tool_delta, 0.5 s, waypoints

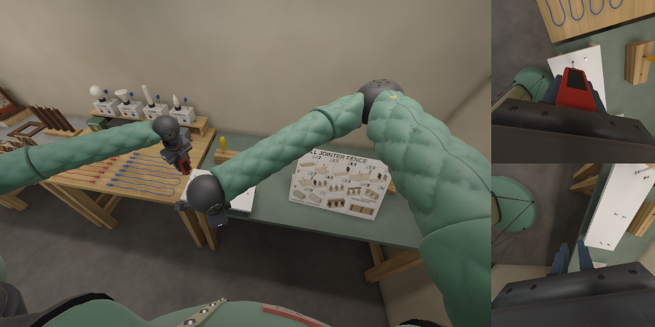R -85 556 287, 1 97 26, -33 -24 91, 18. L -266 589 532, 1 100 8, 63 -7 78, 42. Base. Camera 869, 0 74 68, 100 0 0

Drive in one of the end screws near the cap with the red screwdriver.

R500500500500500500500 L500499513499500500490 B500500500
